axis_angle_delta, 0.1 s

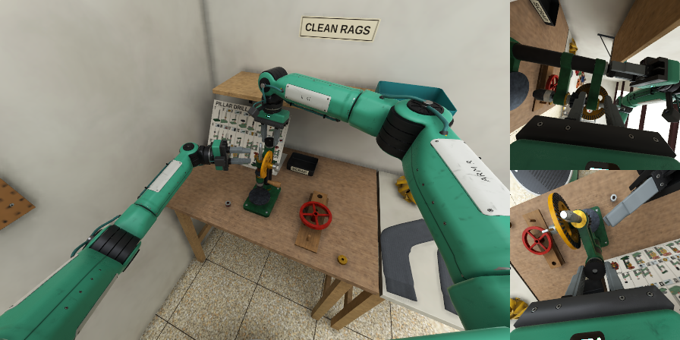R 746 -115 282, -1 0 -100, 59 80 0, 37. L 708 -28 244, -13 -99 1, 1 1 100, 36. Head -5 42. Camera 141 -7 691, 74 -6 -67, -9 -100 0

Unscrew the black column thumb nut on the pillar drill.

right position: 0.0 -0.1 0.1; rotation: 0.02 -0.02 1.00 27.5; gripper: 0.1
left position: 0.0 0.0 0.0
